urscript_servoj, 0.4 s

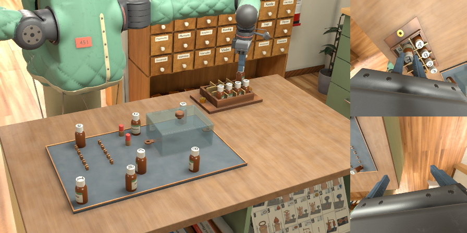R joints -1 111 10 106 112 -93 19, 598 -619 284, 0 0 -100, 0 -100 0, 110. L joints 93 82 -81 127 96 -98 -96, 563 451 138, 2 0 -100, 63 -78 1, 23. Torso joints 528. Base. Camera 1794 -727 861, -71 50 -50, 56 83 4
servoj([-0.0111, 1.9301, 0.1832, 1.8526, 1.9629, -1.6230, 0.3273]) # right
rq_move(0) # right
servoj([1.6176, 1.4359, -1.4204, 2.2123, 1.6776, -1.7096, -1.6815]) # left
rq_move(202) # left
set_torso([0.528])
set_base([0.000, 0.000, 0.0000])

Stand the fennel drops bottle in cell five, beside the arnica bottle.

servoj([1.5599, 1.4460, -1.4433, 2.2231, 1.6239, -1.6499, -1.6865]) # left
rq_move(255) # left
set_base([0.000, 0.000, 0.0001])
